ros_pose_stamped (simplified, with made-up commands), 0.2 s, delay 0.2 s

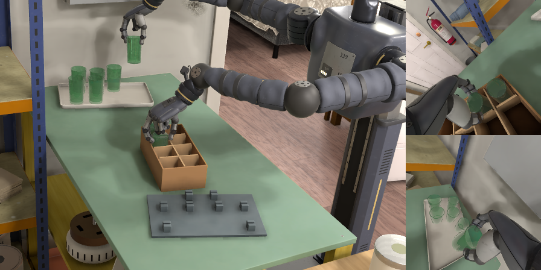R 488 -616 1010, 5 18 -98, 45 -88 -14, 45, tips 15 15 124, 24 75 125, 6 75 125, -10 42 56, -22 41 51. L 621 -145 889, 0 -1 -100, -97 22 0, 42, tips 15 -17 124, 24 -75 126, 6 -74 126, -10 -43 56, -22 -42 51. Base. Camera 1432 1296 1771, -49 -74 -46, -85 51 9
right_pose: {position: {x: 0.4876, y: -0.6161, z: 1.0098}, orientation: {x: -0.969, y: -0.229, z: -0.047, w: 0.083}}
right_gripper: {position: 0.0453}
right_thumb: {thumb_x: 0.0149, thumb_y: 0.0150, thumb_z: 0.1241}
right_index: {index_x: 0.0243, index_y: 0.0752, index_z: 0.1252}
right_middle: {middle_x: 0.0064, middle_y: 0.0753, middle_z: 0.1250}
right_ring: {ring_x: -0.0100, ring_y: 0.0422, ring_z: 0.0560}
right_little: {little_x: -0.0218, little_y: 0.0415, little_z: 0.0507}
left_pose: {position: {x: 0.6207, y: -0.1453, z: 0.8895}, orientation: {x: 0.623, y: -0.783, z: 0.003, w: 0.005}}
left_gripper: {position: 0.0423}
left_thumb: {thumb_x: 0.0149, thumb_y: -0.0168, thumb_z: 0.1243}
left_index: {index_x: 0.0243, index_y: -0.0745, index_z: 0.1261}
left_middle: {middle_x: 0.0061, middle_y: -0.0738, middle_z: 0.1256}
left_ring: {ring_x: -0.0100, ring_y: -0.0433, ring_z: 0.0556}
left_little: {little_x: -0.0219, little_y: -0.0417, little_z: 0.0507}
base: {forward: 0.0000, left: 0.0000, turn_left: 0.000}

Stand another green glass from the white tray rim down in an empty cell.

right_pose: {position: {x: 0.5173, y: -0.5490, z: 1.0214}, orientation: {x: -0.939, y: -0.231, z: -0.128, w: 0.221}}
right_gripper: {position: 0.0304}
right_thumb: {thumb_x: 0.0162, thumb_y: 0.0355, thumb_z: 0.1202}
right_index: {index_x: 0.0230, index_y: 0.0647, index_z: 0.1233}
right_middle: {middle_x: 0.0062, middle_y: 0.0644, middle_z: 0.1220}
right_ring: {ring_x: -0.0105, ring_y: 0.0416, ring_z: 0.0566}
right_little: {little_x: -0.0210, little_y: 0.0407, little_z: 0.0511}
left_pose: {position: {x: 0.6214, y: -0.1471, z: 0.9216}, orientation: {x: 0.629, y: -0.777, z: 0.008, w: 0.022}}
left_gripper: {position: 0.0571}
left_thumb: {thumb_x: 0.0149, thumb_y: -0.0106, thumb_z: 0.1243}
left_index: {index_x: 0.0243, index_y: -0.0831, index_z: 0.1257}
left_middle: {middle_x: 0.0061, middle_y: -0.0817, middle_z: 0.1252}
left_ring: {ring_x: -0.0100, ring_y: -0.0393, ring_z: 0.0596}
left_little: {little_x: -0.0209, little_y: -0.0387, little_z: 0.0537}
